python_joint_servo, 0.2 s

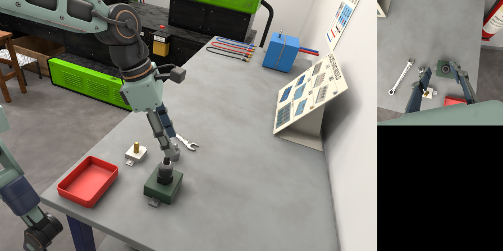R joints 19 48 75 103 -69 52 -132, 534 312 1023, 36 22 -91, 54 -84 1, 58. Torso joints 364. Camera 758 -82 1413, -33 73 -60, 85 51 14
arm.servo_j([0.332, 0.830, 1.302, 1.798, -1.201, 0.903, -2.312])
arm.gripper.move(0.058)
torso.move(0.364)

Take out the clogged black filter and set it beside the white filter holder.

arm.servo_j([0.367, 0.803, 1.236, 1.914, -1.338, 0.752, -2.149])
